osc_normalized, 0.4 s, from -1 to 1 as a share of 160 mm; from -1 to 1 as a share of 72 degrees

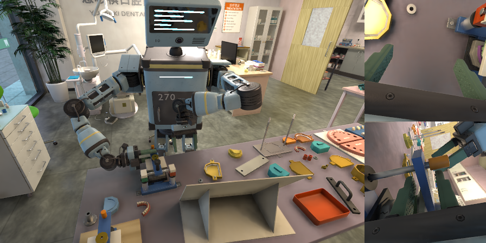R 346 -109 103, -25 97 1, 0 -1 100, 31. L 335 45 132, 40 11 -91, 24 -97 -1, 92. Base. Camera 1057 -15 678, -87 5 -48, 4 100 2

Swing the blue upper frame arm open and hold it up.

[0.000, 0.000, 0.004, 0.000, 0.004, 0.000, 0.83, 0.000, 0.000, 0.000, 0.000, 0.000, 0.000, -0.67, 0.000, 0.000, 0.000]
